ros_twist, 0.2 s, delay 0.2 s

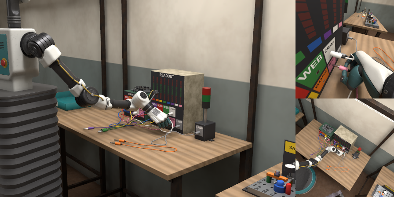R 532 -564 881, 48 -11 -87, -23 -97 0, 1, tips 17 35 106, 18 57 108, 7 45 63, -10 43 55, -22 42 51. Base. Camera -991 -1556 1435, 79 58 -21, 59 -80 0

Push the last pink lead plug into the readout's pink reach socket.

twist: {linear: {x: 0.003, y: -0.004, z: -0.003}, angular: {x: 0.00, y: 0.00, z: 0.00}}
gripper: {position: 0.000}
thumb: {thumb_x: 0.001, thumb_y: 0.000, thumb_z: 0.000}
index: {index_x: 0.000, index_y: -0.005, index_z: 0.001}
middle: {middle_x: 0.000, middle_y: 0.000, middle_z: 0.000}
ring: {ring_x: 0.000, ring_y: 0.000, ring_z: 0.000}
little: {little_x: 0.000, little_y: 0.000, little_z: 0.000}
cmd_vel: {linear: {x: 0.000, y: 0.000}, angular: {z: 0.00}}
